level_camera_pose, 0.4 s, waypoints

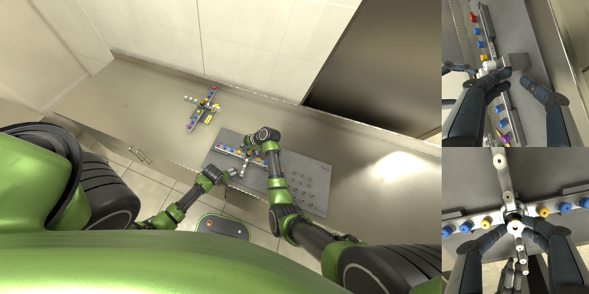R 165 837 413, 5 100 -2, 87 -6 -48, 23, tips 0 -21 144, 12 18 147, -12 19 147. L 78 877 300, 67 62 41, -53 79 -32, 13, tips 0 16 145, 12 -14 146, -12 -14 146. Base. Camera 941, 0 88 47, 100 0 0
R541709353505600498587494452023t500500500i500500500m500500500 L519719325567562541447579468013t500500500i500500500m500500500 B500500500

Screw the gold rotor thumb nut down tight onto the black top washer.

R541709353504600502592495538022t500497501m500493500
